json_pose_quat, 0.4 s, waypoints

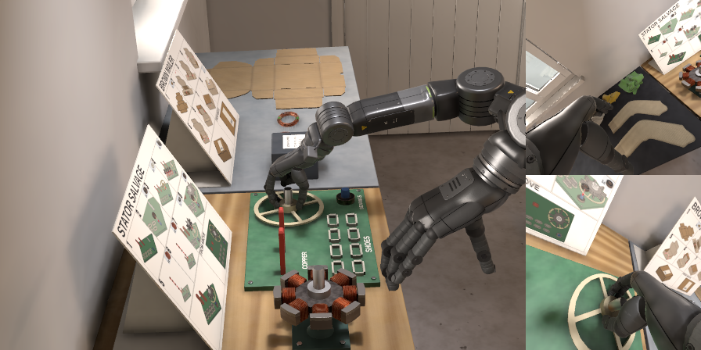R 692 -491 34, 0 0 -100, 92 -38 0, 32, tips 15 23 124, 24 70 125, 6 70 125, -10 43 56, -22 42 51. L 528 281 360, -1 0 -100, -100 0 1, 96, tips 15 12 123, 21 -106 124, 4 -106 125, -13 -107 122, -28 -104 102. Base. Camera 723 1145 939, 1 -89 -45, -100 1 -5
{"right": {"position": [0.692, -0.491, 0.034], "rotation": [0.001, -0.832, -0.555, 0.000], "gripper": 0.032, "thumb": [0.015, 0.023, 0.124], "index": [0.024, 0.070, 0.125], "middle": [0.006, 0.070, 0.125], "ring": [-0.010, 0.043, 0.056], "little": [-0.022, 0.042, 0.051]}, "left": {"position": [0.528, 0.281, 0.360], "rotation": [0.001, 0.707, -0.707, -0.003], "gripper": 0.096, "thumb": [0.015, 0.012, 0.123], "index": [0.021, -0.106, 0.124], "middle": [0.004, -0.106, 0.125], "ring": [-0.013, -0.107, 0.122], "little": [-0.028, -0.104, 0.102]}, "base": [0.000, 0.000, 0.000]}

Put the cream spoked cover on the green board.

{"right": {"position": [0.692, -0.492, 0.026], "rotation": [0.001, -0.832, -0.555, -0.001], "gripper": 0.034, "thumb": [0.015, 0.022, 0.124], "index": [0.024, 0.071, 0.125], "middle": [0.006, 0.071, 0.125], "ring": [-0.010, 0.042, 0.056], "little": [-0.021, 0.041, 0.051]}, "left": {"position": [0.527, 0.282, 0.360]}}
